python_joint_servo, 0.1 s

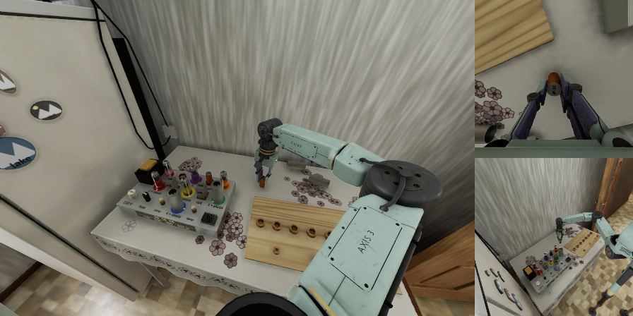R joints 37 104 -95 94 -76 84 -110, 756 94 53, -1 0 -100, 24 97 0, 23. Torso joints 574. Base. Head 20 38. Camera 237 30 566, 74 27 -62, 34 -94 0
arm.servo_j([0.648, 1.823, -1.662, 1.643, -1.320, 1.467, -1.926])
arm.gripper.move(0.023)
torso.move(0.574)
base.move(0.000, 0.000, 0.000)
head.move(0.350, 0.663)

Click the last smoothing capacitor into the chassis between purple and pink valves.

arm.servo_j([0.650, 1.846, -1.635, 1.636, -1.295, 1.493, -1.931])
arm.gripper.move(0.013)
